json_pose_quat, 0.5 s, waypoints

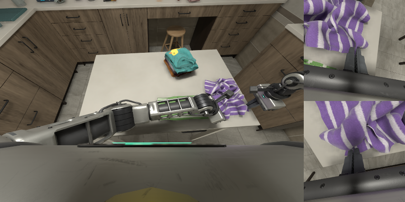R 325 -499 855, 0 0 -100, 100 5 0, 2. L 284 -336 861, 7 -74 -67, -99 -15 6, 3. Base. Head 0 62. Camera 104 0 1332, 47 0 -88, 0 -100 0
{"right": {"position": [0.325, -0.499, 0.855], "rotation": [0.001, -0.688, -0.726, -0.001], "gripper": 0.002}, "left": {"position": [0.284, -0.336, 0.861], "rotation": [0.285, 0.700, -0.586, 0.292], "gripper": 0.003}, "base": [0.000, 0.000, 0.000], "head": [-0.001, 1.083]}

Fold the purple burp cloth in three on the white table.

{"right": {"position": [0.326, -0.501, 0.899], "rotation": [0.010, -0.688, -0.726, -0.012], "gripper": 0.000}, "left": {"position": [0.294, -0.334, 0.895], "rotation": [0.341, 0.682, -0.595, 0.253], "gripper": 0.001}}
